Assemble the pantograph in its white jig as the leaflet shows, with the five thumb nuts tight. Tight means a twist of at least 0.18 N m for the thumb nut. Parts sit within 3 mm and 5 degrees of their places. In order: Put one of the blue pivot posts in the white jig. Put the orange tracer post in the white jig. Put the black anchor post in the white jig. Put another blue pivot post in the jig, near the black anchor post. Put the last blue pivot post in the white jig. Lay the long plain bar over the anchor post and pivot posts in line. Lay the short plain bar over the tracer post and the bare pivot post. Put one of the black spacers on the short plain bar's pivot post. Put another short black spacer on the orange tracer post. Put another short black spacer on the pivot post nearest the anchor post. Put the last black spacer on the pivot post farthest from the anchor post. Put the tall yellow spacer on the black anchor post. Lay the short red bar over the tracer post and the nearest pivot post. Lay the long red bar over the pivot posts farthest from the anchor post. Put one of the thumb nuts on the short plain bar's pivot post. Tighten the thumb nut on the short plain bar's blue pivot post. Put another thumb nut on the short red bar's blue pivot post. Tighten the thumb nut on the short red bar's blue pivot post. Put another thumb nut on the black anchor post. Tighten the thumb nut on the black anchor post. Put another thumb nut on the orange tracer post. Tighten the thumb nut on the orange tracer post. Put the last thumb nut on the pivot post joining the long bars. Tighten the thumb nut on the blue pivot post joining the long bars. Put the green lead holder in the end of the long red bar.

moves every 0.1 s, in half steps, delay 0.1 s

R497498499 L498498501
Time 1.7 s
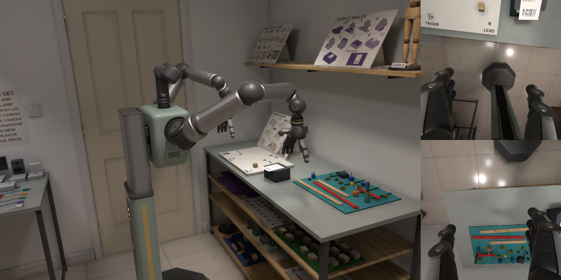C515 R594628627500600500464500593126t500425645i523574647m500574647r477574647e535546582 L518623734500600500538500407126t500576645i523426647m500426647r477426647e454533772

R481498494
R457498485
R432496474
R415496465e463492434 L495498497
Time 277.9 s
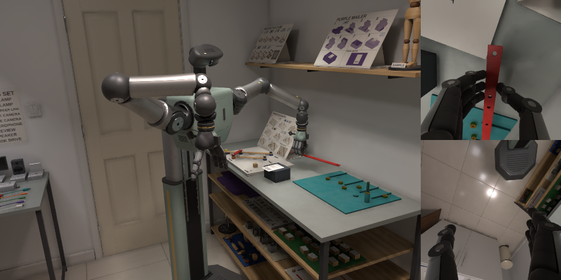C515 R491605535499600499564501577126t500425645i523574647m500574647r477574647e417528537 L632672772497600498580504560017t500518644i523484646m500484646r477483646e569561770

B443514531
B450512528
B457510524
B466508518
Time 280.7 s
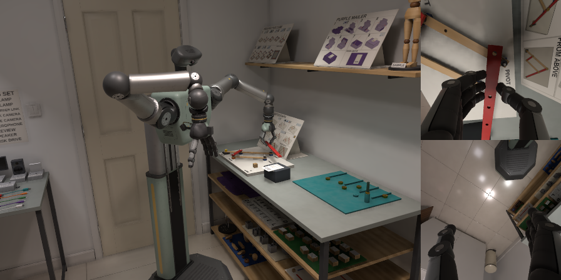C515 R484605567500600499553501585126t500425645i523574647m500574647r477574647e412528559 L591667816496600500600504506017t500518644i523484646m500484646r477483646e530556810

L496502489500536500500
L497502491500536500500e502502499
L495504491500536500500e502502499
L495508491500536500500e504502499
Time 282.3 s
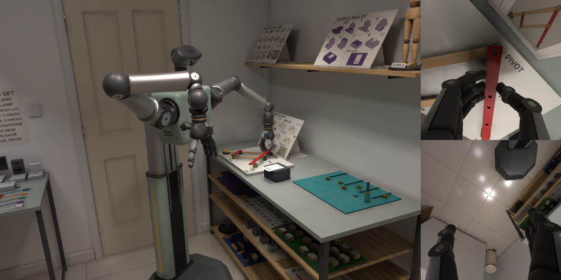C515 R484605567500600500553501585126t500425645i523574647m500574647r477574647e412528559 L590679812496600503585504448017t500518644i523484646m500484646r477483646e534560809

L497500499
L497500499
L497504499
L498506501
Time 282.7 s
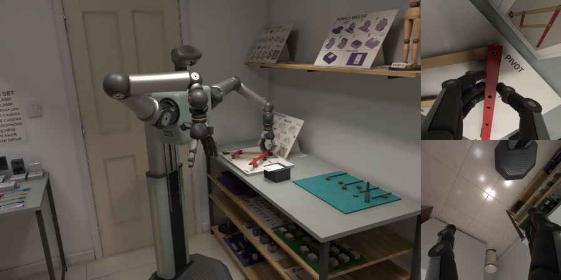C515 R484605567500600500553501585126t500425645i523574647m500574647r477574647e412528559 L590680812497600502585503448017t500518644i523484646m500484646r477483646e534560809

L498506501
L496506499
hold
hold
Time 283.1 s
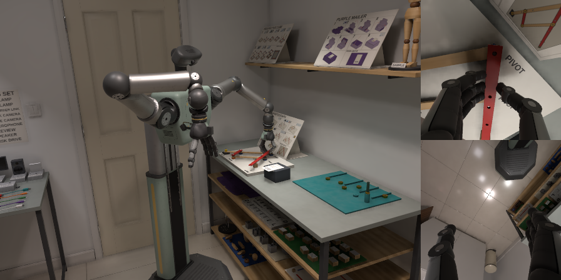C515 R484605567500600500553501585126t500425645i523574647m500574647r477574647e412528559 L590681812497600502585503448017t500518644i523484646m500484646r477483646e534560809

L498496501t500482492m500512495
hold
L498498501
L497506499
L497512499
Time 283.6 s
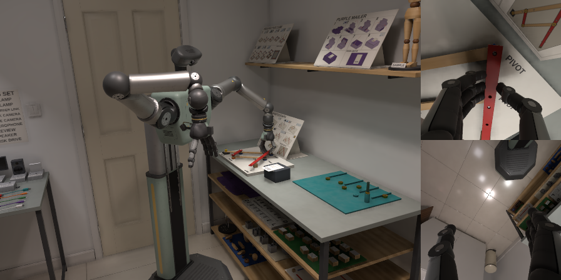C515 R484605567500600500553501585126t500425645i523574647m500574647r477574647e412528559 L589682812497600502585503448017t500518644i523484646m500484646r477483646e534561809

L498510501
hold
L497498499
hold
Lt500486495i500509497m500509497r500508498
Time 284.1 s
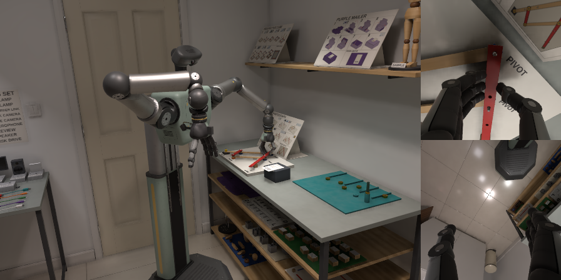C515 R484605567500600499553501585126t500425645i523574647m500574647r477574647e412528559 L590684812497600502585503448017t500518644i523484646m500484646r477483646e535562808

Lt500495498i500503499m500503499r500503499
Lt500501500i500499500m500499500r500499500
hold
Li500499500m500499500r500499500
Lt500501500i500499500m500499500r500499500
